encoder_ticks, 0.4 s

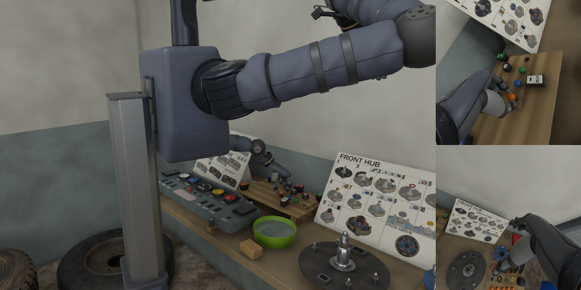R joints 110 47 -74 115 80 -98 66, 490 -166 1438, 0 0 -100, 100 0 0, 96, tips 15 -12 123, 21 106 124, 4 106 125, -13 107 122, -28 104 102. L joints 22 42 -45 87 46 -41 -1, 532 233 931, 0 0 -100, -86 50 0, 7, tips 15 -32 124, 16 -63 125, 7 -44 65, -10 -41 59, -21 -40 53. Torso joints 932. Base. Camera -215 -794 1492, 39 88 -27, 91 -41 -3
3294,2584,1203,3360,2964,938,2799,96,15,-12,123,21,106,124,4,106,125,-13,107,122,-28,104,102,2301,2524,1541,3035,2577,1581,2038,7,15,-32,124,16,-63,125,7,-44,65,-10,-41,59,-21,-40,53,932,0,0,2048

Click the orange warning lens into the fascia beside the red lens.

3295,2583,1204,3361,2964,937,2801,96,15,-12,123,21,106,124,4,106,125,-13,107,122,-28,104,102,2222,2653,1588,3205,2586,1562,2103,0,15,-36,123,16,-57,124,7,-44,65,-10,-42,58,-21,-40,53,932,0,0,2048
